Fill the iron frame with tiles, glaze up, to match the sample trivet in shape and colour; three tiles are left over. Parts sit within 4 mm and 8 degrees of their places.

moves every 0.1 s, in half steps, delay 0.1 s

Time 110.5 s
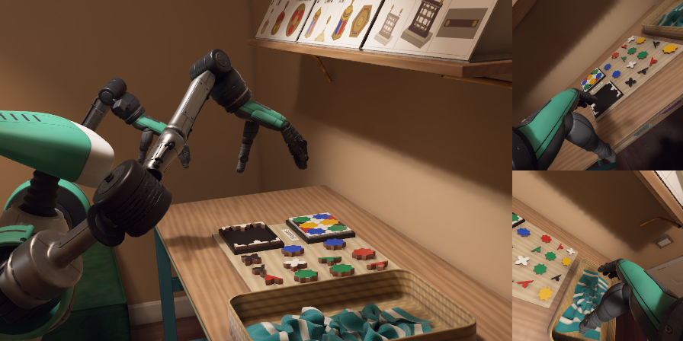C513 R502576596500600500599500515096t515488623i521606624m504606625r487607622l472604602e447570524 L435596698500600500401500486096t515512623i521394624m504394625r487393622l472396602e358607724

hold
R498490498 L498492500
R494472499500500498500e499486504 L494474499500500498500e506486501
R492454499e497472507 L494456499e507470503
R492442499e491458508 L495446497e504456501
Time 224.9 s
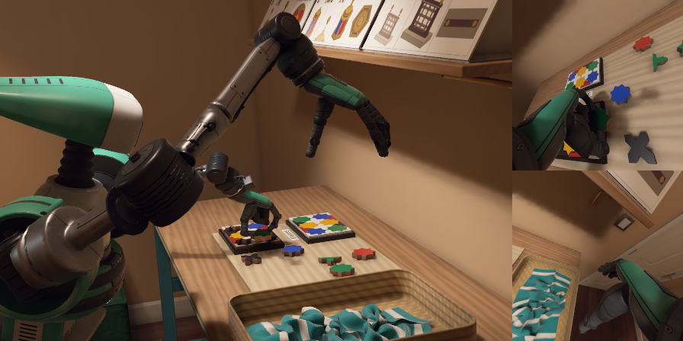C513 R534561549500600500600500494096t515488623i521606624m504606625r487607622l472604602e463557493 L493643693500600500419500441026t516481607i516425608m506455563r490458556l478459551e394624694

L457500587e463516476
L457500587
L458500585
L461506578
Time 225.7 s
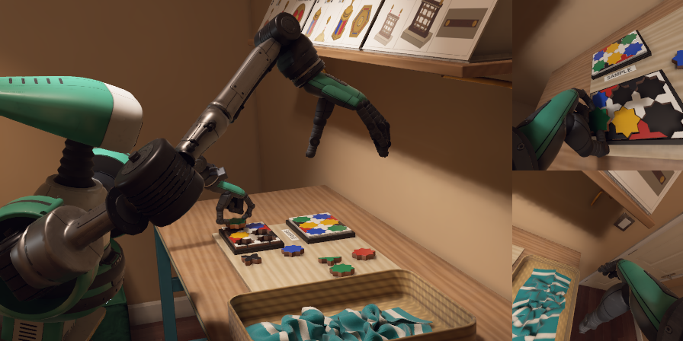C513 R534561549500600500600500494096t515488623i521606624m504606625r487607622l472604602e463557493 L476646727500600500419500441026t516481607i516425608m506455563r490458556l478459551e383629686

hold
hold
hold
hold
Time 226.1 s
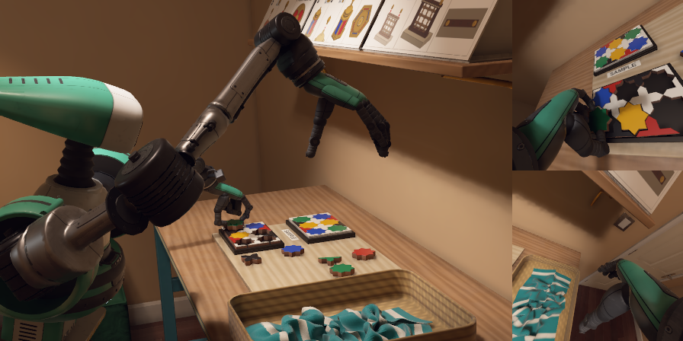C513 R534561549500600500600500494096t515488623i521606624m504606625r487607622l472604602e463557493 L475647730500600500419500441026t516481607i516425608m506455563r490458556l478459551e382630686

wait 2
L500498498500502500500
hold
L500504498
L500508498
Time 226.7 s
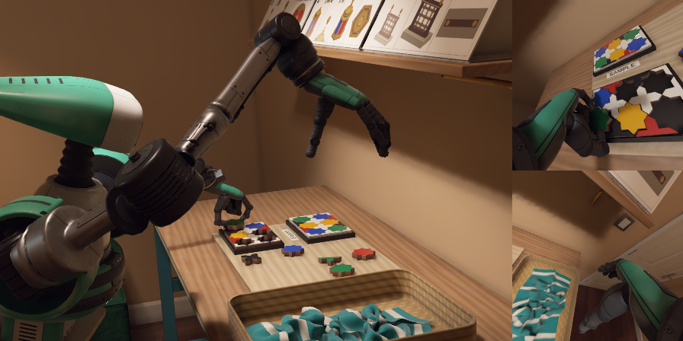C513 R534561549500600500600500494096t515488623i521606624m504606625r487607622l472604602e463557493 L475647729500600500419500442026t516481607i516425608m506455563r490458556l478459551e382630686

L498510500
L498510500
L500508500
L500506500
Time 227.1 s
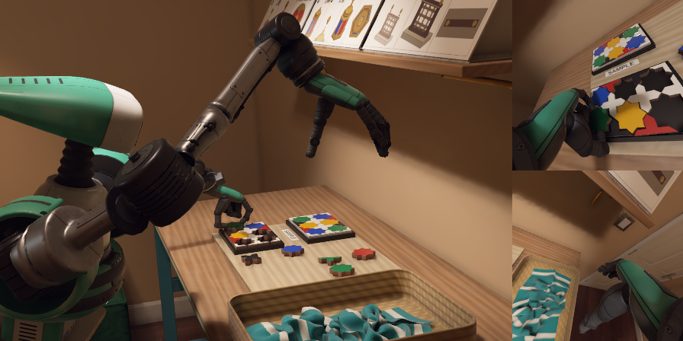C513 R534561548500600500600500494096t515488623i521606624m504606625r487607622l472604602e463557493 L475649729500600500419500442026t516481607i516425608m506455563r490458556l478459551e382630685

hold
hold
Lt500495498i501506498
L500502500t500498499i501503499
Lt500501500i500499500
